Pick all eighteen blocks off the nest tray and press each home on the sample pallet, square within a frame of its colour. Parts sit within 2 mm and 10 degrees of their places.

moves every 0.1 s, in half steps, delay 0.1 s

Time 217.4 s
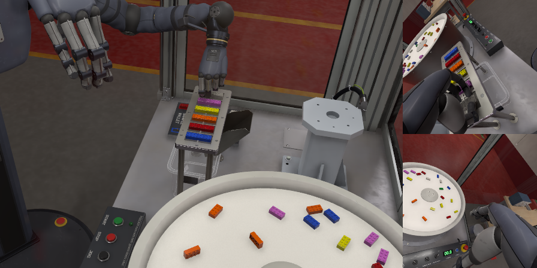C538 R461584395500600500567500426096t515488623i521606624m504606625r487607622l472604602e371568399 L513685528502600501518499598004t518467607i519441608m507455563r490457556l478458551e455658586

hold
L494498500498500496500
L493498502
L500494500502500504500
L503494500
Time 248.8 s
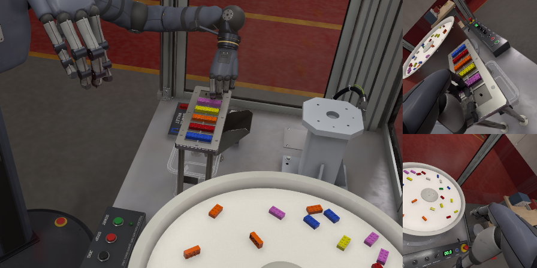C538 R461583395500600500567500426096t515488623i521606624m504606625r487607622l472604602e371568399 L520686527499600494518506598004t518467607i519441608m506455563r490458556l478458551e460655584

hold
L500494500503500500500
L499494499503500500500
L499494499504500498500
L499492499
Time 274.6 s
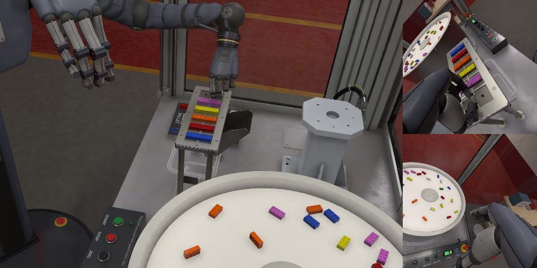C538 R461583395500600500567500426096t515488623i521606624m504606625r487607622l472604602e371568399 L520684527500600499519500598003t518466609i518441611m506455563r490457556l478458551e460654585

L497490497501500501500
L492500503496500496500
L497490500499500499500
L501480496506500503500
L497490497500500500500
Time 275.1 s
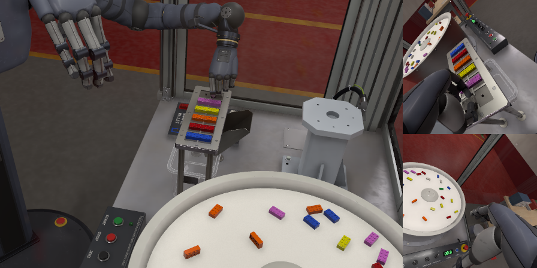C538 R461583395500600500567500426096t515488623i521606624m504606625r487607622l472604602e371568399 L520684527500600500519500598003t518466609i518441611m506455563r490457556l478458551e461653585

L492500503494500497500
L497490500499500499500
L501480496506500503500
L497490497500500500500
L492500503496500496500
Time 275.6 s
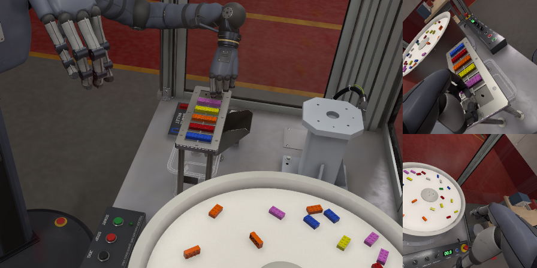C538 R461584395500600500567500426096t515488623i521606624m504606625r487607622l472604602e371568399 L520684527499600502519498598003t518466609i518441611m506455563r490457556l478458551e462653584

L497490500499498499500
L503480497506500503500
L499490499500500500500
L492500503496500496500
L497490500499500499500
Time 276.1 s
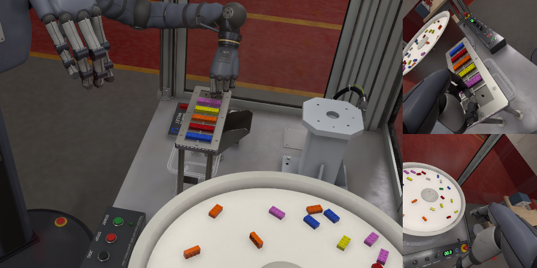C538 R461584395500600500567500426096t515488623i521606624m504606625r487607622l472604602e371568399 L520684527499600501519499598003t518466609i518441611m506455563r490457556l478458551e461653584

L503480497504500504500
L497490497500500500500
L492500503496500496500
L497490500499500499500
L503480497504500504500
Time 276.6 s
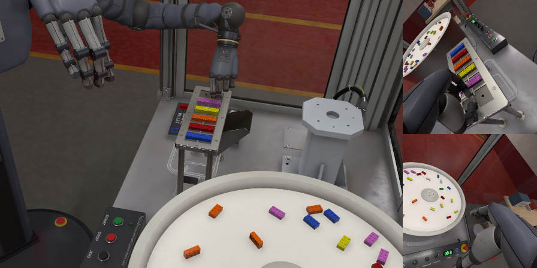C538 R461583395500600500567500426096t515488623i521606624m504606625r487607622l472604602e371568399 L520684527500600500519500598003t518466609i518441611m506455563r490457556l478458551e460654585

L497490497500500500500
L492500503496498496500
L497490500500498497500
L503480497506500503500
L499490499500500500500
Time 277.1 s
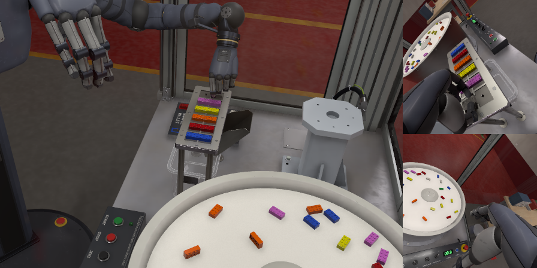C538 R461583395500600500567500426096t515488623i521606624m504606625r487607622l472604602e371568399 L520684527500600500518500598003t518466609i518441611m506455563r490457556l478458551e461653584

L492502503494500497500
L497490500499500499500
L503480497506500503500
L497490497500500500500
L492502503496500496500
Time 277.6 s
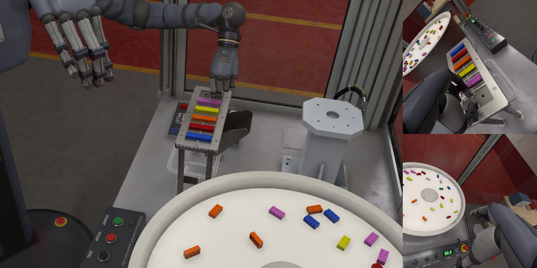C538 R461584395500600500567500426096t515488623i521606624m504606625r487607622l472604602e371568399 L520684527499600502519498598003t518466609i518441611m506455563r490457556l478458551e462653584

L497492500499500499500
L503480497504500504500
L499490499501500501500
L492502503496500496500
L497492500499500499500
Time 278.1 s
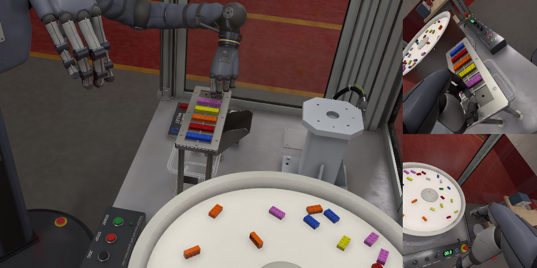C538 R461584395500600500567500426096t515488623i521606624m504606625r487607622l472604602e371568399 L520684527499600501519499598003t518466609i518441611m506455563r490457556l478458551e461653584

L503480497504500504500
L497490497500500500500
L490502502494500495500
L497492500500500497500
L504480496507500504500
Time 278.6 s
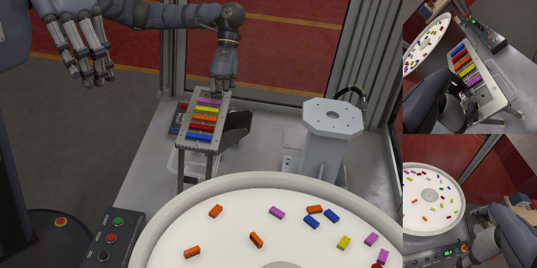C538 R461583395500600500567500426096t515488623i521606624m504606625r487607622l472604602e371568399 L520684527501600499519501598003t518466609i518441611m506455563r490457556l478458551e460654584

L503484497503500503500
L499490499497498497500
hold
hold
L499492499
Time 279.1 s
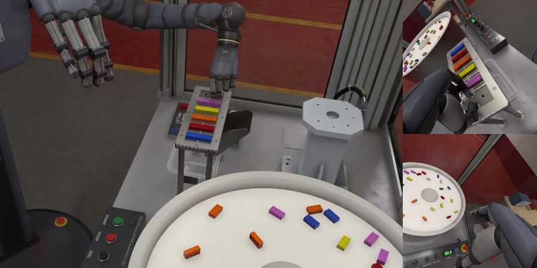C538 R461583395500600500567500426096t515488623i521606624m504606625r487607622l472604602e371568399 L520684527500600501518499598003t518466609i518441611m506455563r490457556l478458551e461653584

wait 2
L494498500497500497500
L490502502
L497492500500500503500
L503482497505500507500
L497492497501500501500
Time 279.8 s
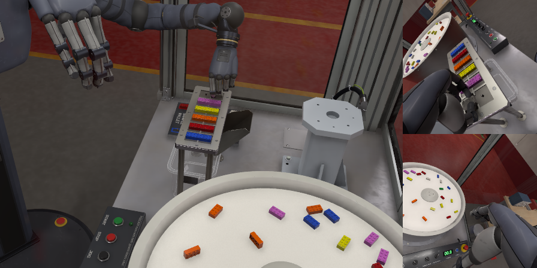C538 R461584395500600500567500426096t515488623i521606624m504606625r487607622l472604602e371568399 L520684527500600500518500598003t518466609i518441611m506455563r490457556l478458551e461654584

L492500500497500495500
L496492499499500499500
L503482497504500504500
L497492500501500501500
L490500502494500495500
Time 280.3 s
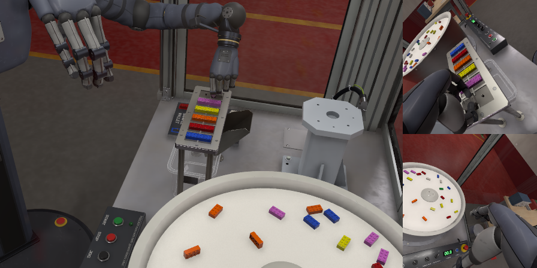C538 R461584395500600500567500426096t515488623i521606624m504606625r487607622l472604602e371568399 L520684527498600502519499598003t518466609i518441611m506455563r490457556l478458551e462653584

L496492499499500499500
L503482494504500504500
L497492497501500501500
L490500502496500496500
L497492500499500499500
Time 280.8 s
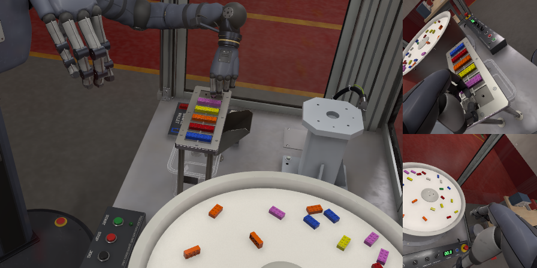C538 R461584395500600500567500426096t515488623i521606624m504606625r487607622l472604602e371568399 L520684527499600501519499598003t518466609i518441610m506455563r490457556l478458551e461653584

L501482496504500504500
L497492497501500501500
L490502502494500495500
L496492499499500499500
L501482496506500505500
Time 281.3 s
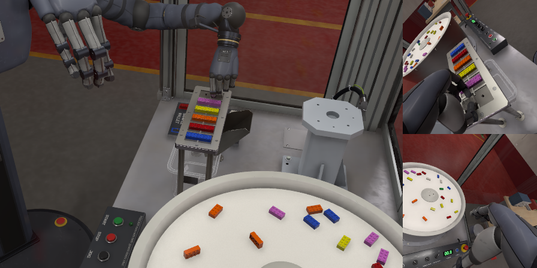C538 R461583395500600500567500426096t515488623i521606624m504606625r487607622l472604602e371568399 L520684527500600499518501598003t518466609i518441610m506455563r490457556l478458551e460654584

L497492497501500501500
L490502502494500495500
L497492500499500499500e499494507
L503482494506500505500
L497492497501500501500
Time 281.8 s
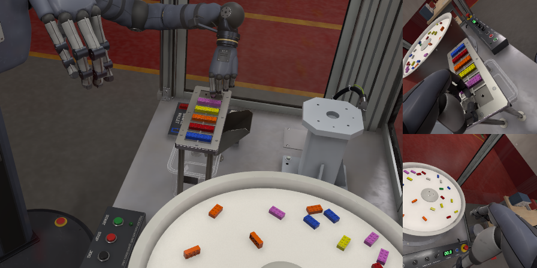C538 R461583395500600500567500426096t515488623i521606624m504606625r487607622l472604602e371568399 L520684527500600500519500598003t518466609i518441611m506455563r490457556l478458551e461653585

L490502502495500493500
L497492500500500497500
L503482497504500504500
L497492497499500501500
L492502500494500495500
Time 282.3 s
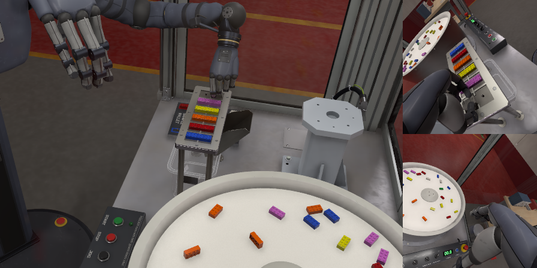C538 R461584395500600500567500426096t515488623i521606624m504606625r487607622l472604602e371568399 L520684527498600502519498598003t518466609i518441611m506455563r490457556l478458551e462652585

L497492500499500499500
L503482497506500505500
L497492497501500501500
L492502500495500493500
L497492500499500499500
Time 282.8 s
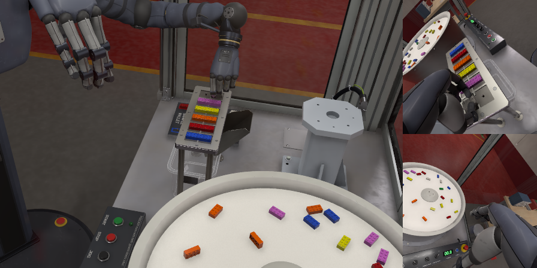C538 R461584395500600500567500426096t515488623i521606624m504606625r487607622l472604602e371568399 L520684527498600501519499598003t518466609i518441610m506455563r490457556l478458551e462652585

L503482497506500505500
L497492497501500501500
L492502500494500495500
L497492500497498497500
L503482497504500504500
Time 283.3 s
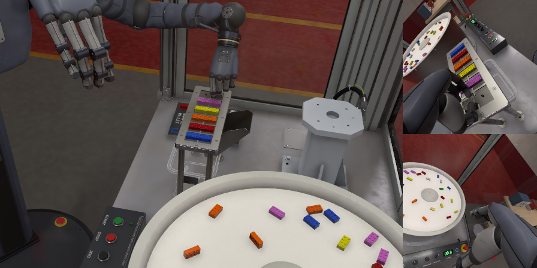C538 R461583395500600500567500426096t515488623i521606624m504606625r487607622l472604602e371568399 L520684527500600500519500598003t518466609i518441610m506455563r490457556l478458551e461653585

L497492497501500501500
L492502500495500493500
L497492500499500499500
L503482497506500505500
L497492497501500501500
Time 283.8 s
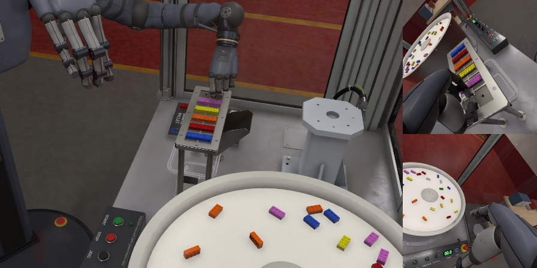C538 R461583395500600500567500426096t515488623i521606624m504606625r487607622l472604602e371568399 L520684527500600500519500598003t518466609i518441611m506455563r490457556l478458551e461653585

L492502500495500493500
L497492500497500497500
L503484497503500505500
L497492497501500501500
L492502500495498493500
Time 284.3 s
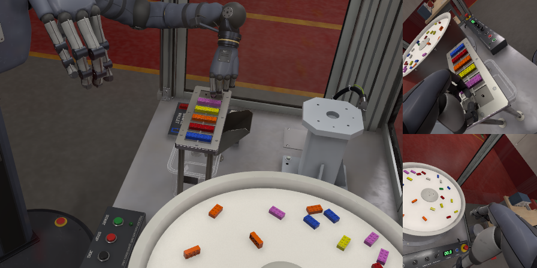C538 R461583395500600500567500426096t515488623i521606624m504606625r487607622l472604602e371568399 L520684527498600501519499598003t518466609i518441611m506455563r490457556l478458551e462652584

L497492500499498499500
L503484497505500507500
L497492497501502501500
L492502500495500493500
L496492499497500497500
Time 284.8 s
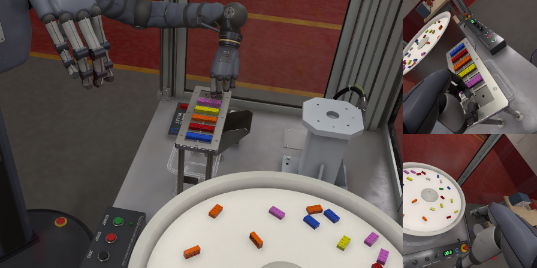C538 R461584395500600500567500426096t515488623i521606624m504606625r487607622l472604602e371568399 L520684527498600501519499598003t518466609i518441610m506455563r490457556l478458551e462652585

L503484497504500504500
L497492497501500501500
L492502500495500493500
L496492499499500499500
L503484497505500507500
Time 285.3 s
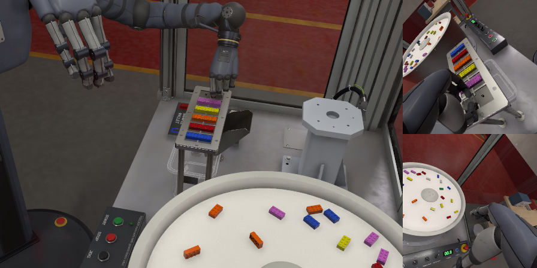C538 R461583395500600500567500426096t515488623i521606624m504606625r487607622l472604602e371568399 L520684527501600500519500598003t518466609i518441610m506455563r490457556l478458551e461653585

L497492497501500501500
L492502500495498493500
L496492499497498497500
L503484497503500505500
L497492497501502501500
